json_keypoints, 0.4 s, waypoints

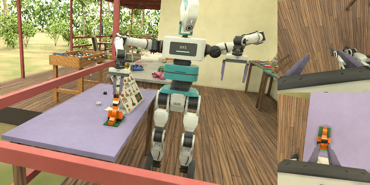R 560 -374 190, 12 -1 -99, 1 -100 1, 30. L 329 362 326, 0 0 -100, 0 -100 0, 128. Base. Camera 1999 101 618, -94 -21 -26, -24 97 7
{"right": {"points": [545.9, -372.9, 309.3, 559.6, -348.3, 190.0, 560.3, -398.8, 190.3]}, "left": {"points": [329.0, 362.2, 446.0, 329.1, 288.2, 326.0, 329.1, 436.2, 326.0]}, "base": [0.0, 0.0, 0.000]}

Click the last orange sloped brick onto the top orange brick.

{"right": {"points": [545.9, -372.3, 299.2, 559.7, -352.7, 179.9, 560.2, -393.3, 180.2]}, "base": [0.1, 0.0, 0.000]}
